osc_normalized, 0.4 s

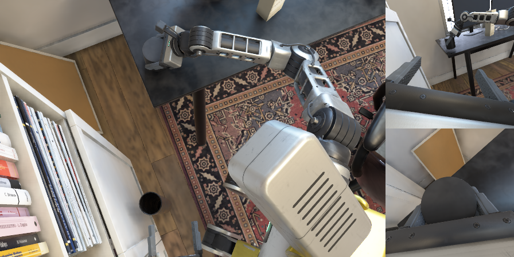R 563 -336 811, 68 16 -72, 22 -97 0, 78. L 302 114 892, 47 -88 -7, -82 -40 -41, 110. Camera 281 57 1958, 7 -19 -98, -93 -37 1

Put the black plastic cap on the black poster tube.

[-0.099, 0.257, 0.156, 0.020, -0.034, 0.172, -0.23, 0.000, 0.000, 0.000, 0.000, 0.000, 0.000, -1.00]
